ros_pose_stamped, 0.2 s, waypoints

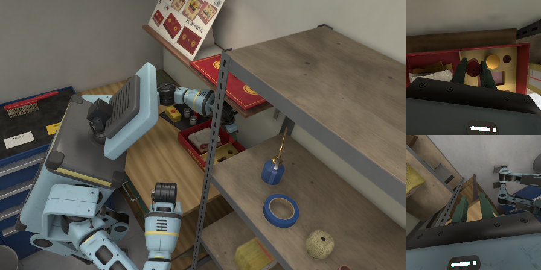R 352 -210 151, 0 -1 -100, -100 -8 0, 26. L 702 303 134, 36 7 -93, 21 -98 1, 28. Base. Camera 354 -795 1182, 12 72 -68, 99 -9 9
right_pose: {position: {x: 0.3524, y: -0.2097, z: 0.1514}, orientation: {x: 0.734, y: -0.679, z: 0.002, w: 0.002}}
right_gripper: {position: 0.0261}
left_pose: {position: {x: 0.7025, y: 0.3031, z: 0.1337}, orientation: {x: -0.977, y: -0.103, z: -0.187, w: 0.016}}
left_gripper: {position: 0.0282}
base: {forward: 0.0000, left: 0.0000, turn_left: 0.000}

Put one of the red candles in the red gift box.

right_pose: {position: {x: 0.3523, y: -0.2102, z: 0.1507}, orientation: {x: 0.734, y: -0.679, z: 0.000, w: 0.000}}
left_pose: {position: {x: 0.7284, y: 0.2459, z: 0.1342}, orientation: {x: -0.978, y: -0.086, z: -0.188, w: 0.014}}
left_gripper: {position: 0.0244}
base: {forward: -0.0002, left: 0.0001, turn_left: 0.000}
